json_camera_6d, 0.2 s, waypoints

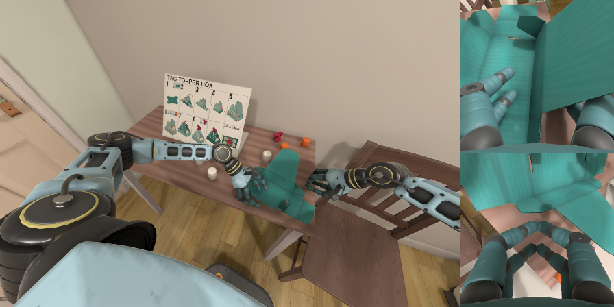R 309 113 581, -40 27 88, -58 -81 -2, 0, tips 19 -6 130, 19 7 130, -19 5 130, -19 -8 130. L 105 159 583, 63 73 27, -52 65 -56, 60, tips 19 38 131, 19 -38 131, -19 -38 131, -19 38 131. Base. Head 27 48. Camera 568, 0 -67 -74
{"right": {"position": [0.309, 0.113, 0.581], "rotation": [-0.707, 0.518, -0.482, -0.581, -0.813, -0.021], "gripper": 0.000, "thumb": [0.019, -0.006, 0.130], "index": [0.019, 0.007, 0.130], "middle": [-0.019, 0.005, 0.130], "ring": [-0.019, -0.008, 0.130]}, "left": {"position": [0.105, 0.159, 0.583], "rotation": [0.582, -0.213, -0.785, -0.519, 0.645, -0.560], "gripper": 0.060, "thumb": [0.019, 0.038, 0.131], "index": [0.019, -0.038, 0.131], "middle": [-0.019, -0.038, 0.131], "ring": [-0.019, 0.038, 0.131]}, "base": [0.000, 0.000, 0.000], "head": [0.480, 0.838]}

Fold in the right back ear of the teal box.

{"right": {"position": [0.316, 0.125, 0.613], "rotation": [-0.705, 0.524, -0.477, -0.586, -0.810, -0.024], "gripper": 0.000, "thumb": [0.019, -0.004, 0.129], "index": [0.019, 0.004, 0.129], "middle": [-0.019, 0.003, 0.129], "ring": [-0.019, -0.006, 0.129]}, "left": {"position": [0.106, 0.163, 0.589], "rotation": [0.591, -0.223, -0.776, -0.519, 0.631, -0.577], "gripper": 0.060, "thumb": [0.019, 0.038, 0.131], "index": [0.019, -0.038, 0.131], "middle": [-0.019, -0.052, 0.131], "ring": [-0.019, 0.037, 0.131]}, "base": [0.000, 0.000, 0.000], "head": [0.480, 0.838]}
